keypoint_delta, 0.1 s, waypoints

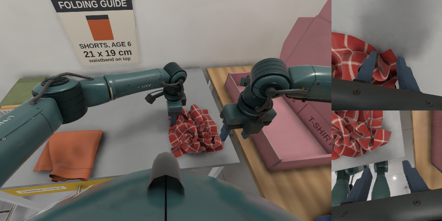R 200 404 245, 1 100 1, 99 -1 12, 56. L 28 512 399, 1 100 0, -10 0 99, 36. Base. Head 0 50. Camera 1315, 0 76 64, 100 0 0

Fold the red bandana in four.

R500500500500500500500499500 L500500500501500494499500506 B500500500 E501500
